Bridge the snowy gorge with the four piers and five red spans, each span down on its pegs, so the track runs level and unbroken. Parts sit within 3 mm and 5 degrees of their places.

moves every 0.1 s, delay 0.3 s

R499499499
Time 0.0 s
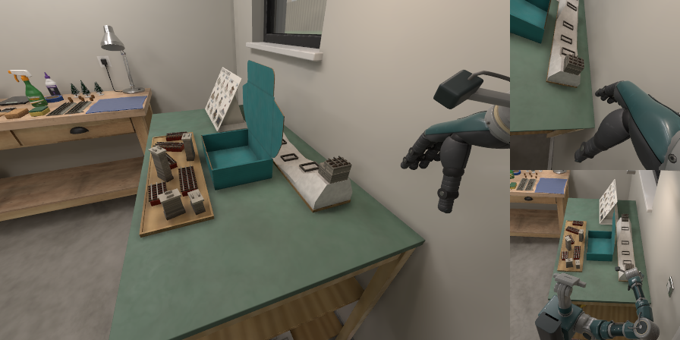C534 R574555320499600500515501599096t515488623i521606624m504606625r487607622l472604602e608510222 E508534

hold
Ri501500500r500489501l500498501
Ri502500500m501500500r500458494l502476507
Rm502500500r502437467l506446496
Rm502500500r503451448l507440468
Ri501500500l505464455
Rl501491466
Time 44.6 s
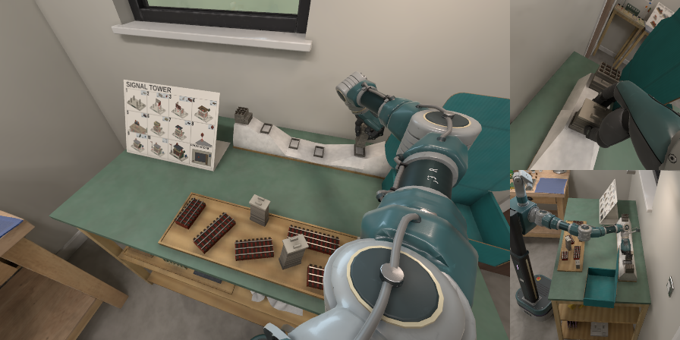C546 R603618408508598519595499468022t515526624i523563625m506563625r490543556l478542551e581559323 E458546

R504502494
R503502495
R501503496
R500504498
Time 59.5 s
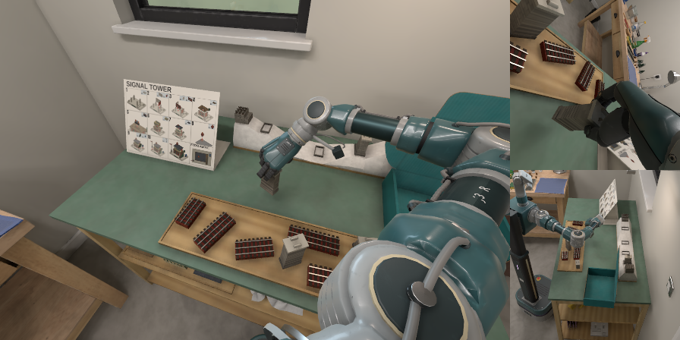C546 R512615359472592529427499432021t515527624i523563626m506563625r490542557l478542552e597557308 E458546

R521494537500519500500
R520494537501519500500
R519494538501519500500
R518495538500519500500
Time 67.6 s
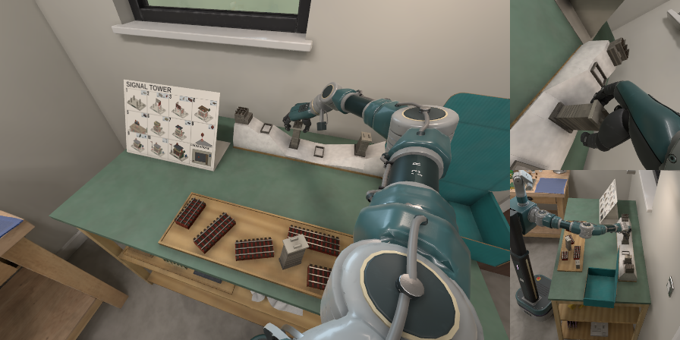C546 R543624428512592536405499532054t515513625i524581625m506581625r490540566l479539559e576559327 E458546

R495472475501489500500
R493484468501483500500
R493490465500481500500
R493492464500481500500
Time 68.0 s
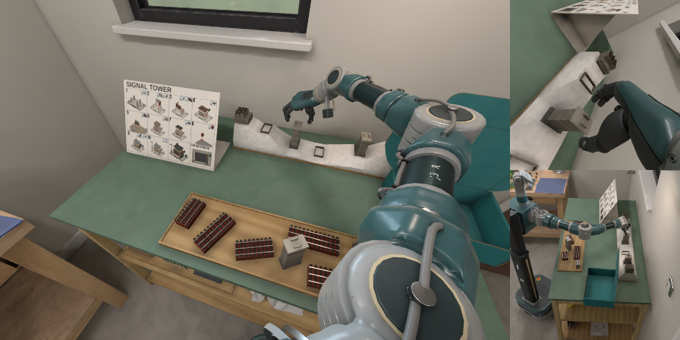C546 R542610423509592537404499526068t515505625i524588625m506588625r490540566l479539559e581556323 E458546

R493494464500481500500
R494495463500481500500
R495496463500481500500
R496498462500481500500
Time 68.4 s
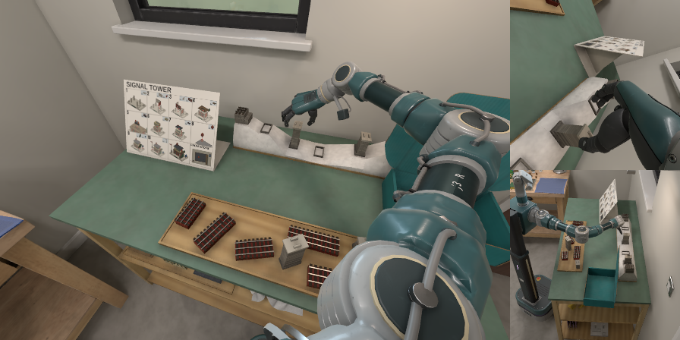C546 R539606409499592539400499499068t515505625i524588625m506588625r490540566l479539559e589556317 E458546

R496498462499481500500
R497498463499481500500
R497499463500481500500
R497500463500481500500
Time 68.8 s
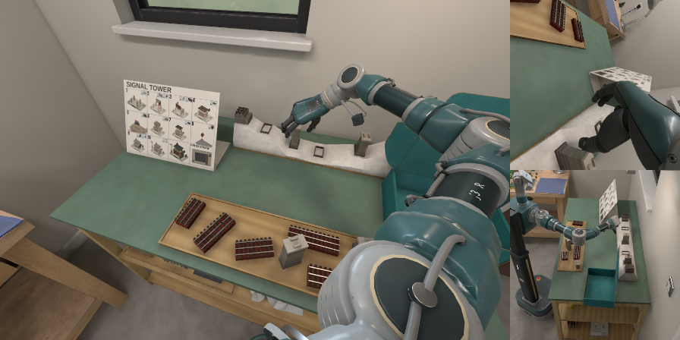C546 R536605393488592538404500471068t515505625i524588625m506588625r490540566l479539559e594556311 E458546

R497499462500481500500
R497499463500481500500
R497500463499481500500
R497501463499481500500
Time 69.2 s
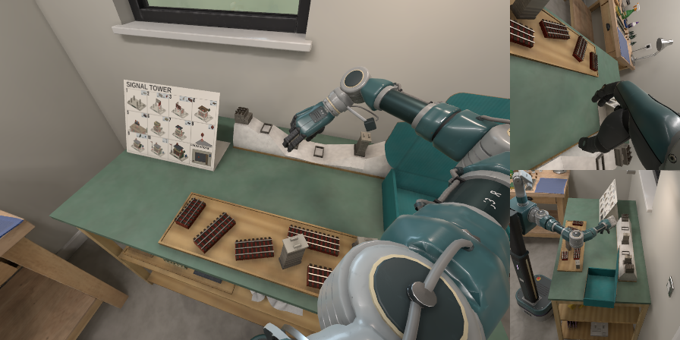C546 R535605378478592533417500445068t515505625i524588625m506588625r490540566l479539559e598556305 E458546

R498501463500481500500
R497500462500481500500
R497499462500482500500
R497500463500482500500
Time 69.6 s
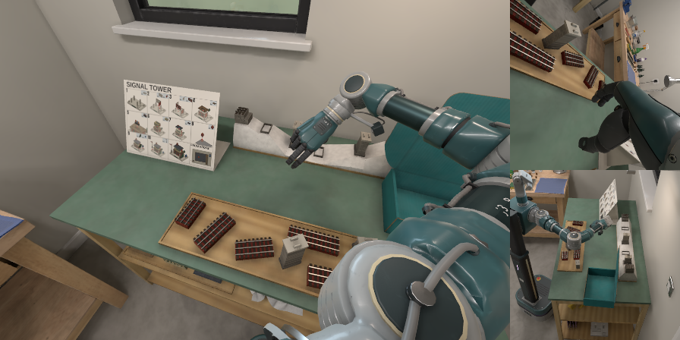C546 R533605362469592525436500423068t515505625i524588625m506588625r490540566l479539559e601556301 E458546

R496500463500481500500
R496500464499481500500
R496500464499481500500
R495499463500481500500
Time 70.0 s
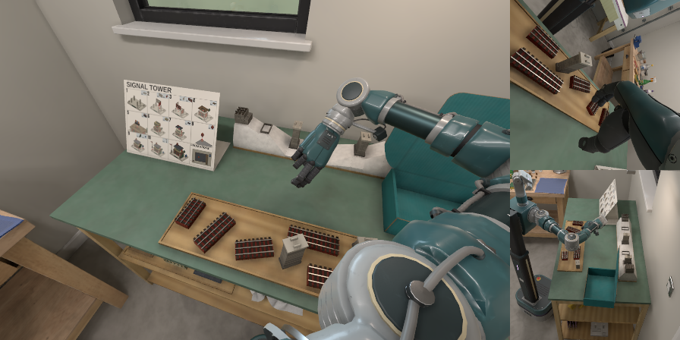C546 R532605345463592517459500409068t515505625i524588625m506588625r490540566l479539559e603555297 E458546

R494499463500481500500
R494499463500481500500
R493498464500481500500
R492498464499482500500
